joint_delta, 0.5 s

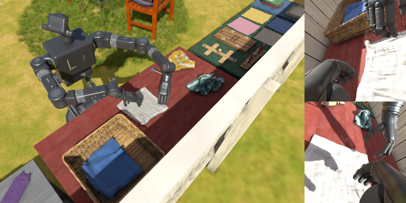R joints 101 9 -87 71 92 -57 -4, 579 103 872, 1 0 -100, 41 91 0, 64, tips 15 7 124, 21 86 125, 4 87 125, -12 87 122, -28 89 109. L joints 99 40 -82 51 111 -69 -48, 675 284 871, 0 0 -100, -57 82 0, 65, tips 15 -7 124, 21 -87 125, 4 -87 125, -12 -87 122, -28 -89 109. Torso joints 174. Base. Camera 1265 -361 1951, -45 42 -79, 67 74 2

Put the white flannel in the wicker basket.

R477480518558532483414500t500500500i500500500m500500500r500500500l500501500 L485444528451531420353499t500500500i500500500m500500500r500500500l500501500
